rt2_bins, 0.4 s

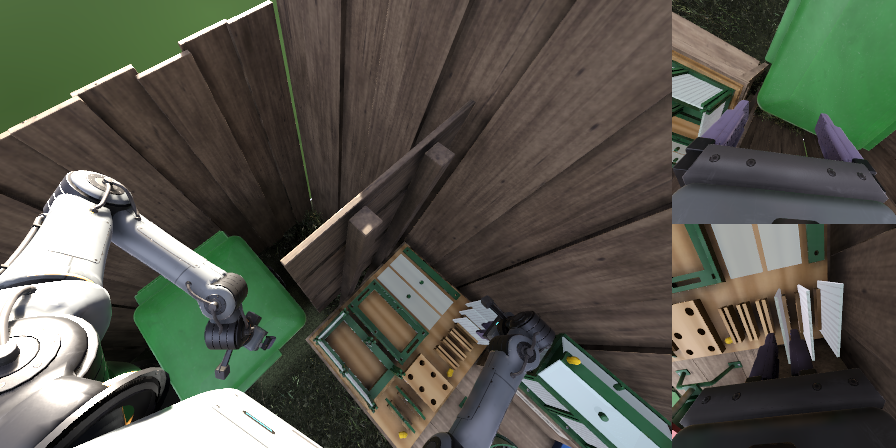R 445 -376 146, 0 1 -100, 95 -31 0, 20. L 110 230 234, 0 0 -100, 0 100 0, 94. Base. Camera 211 28 1020, 35 19 -92, 48 -88 0

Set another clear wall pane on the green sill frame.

0 128 128 112 128 128 128 201 128 128 128 128 128 128 0 128 128 128
